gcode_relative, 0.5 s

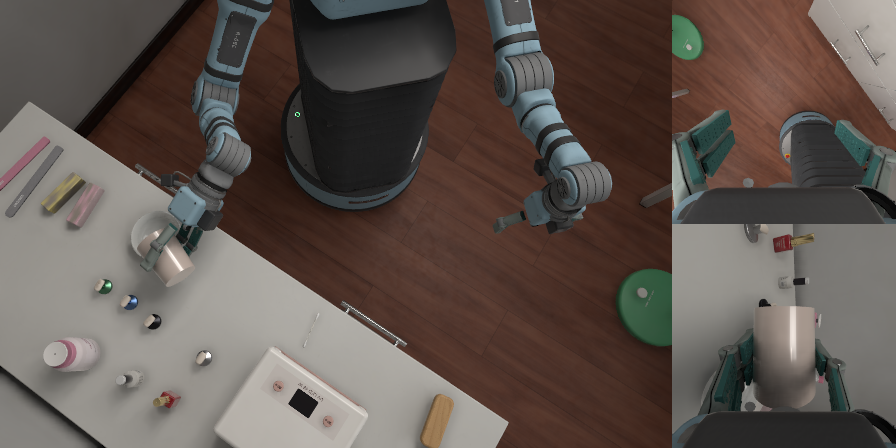R 498 -490 97, 59 -70 -40, 22 -34 91, 64. L 552 212 37, 0 0 -100, 0 -100 0, 120. Camera 730 -217 1007, -25 5 -97, 20 98 0

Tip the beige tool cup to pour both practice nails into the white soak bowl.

T1 G91 G1 X-9.5 Y-4.9 Z3.7 A5.5 B-11.3 C-0.5 S47.7
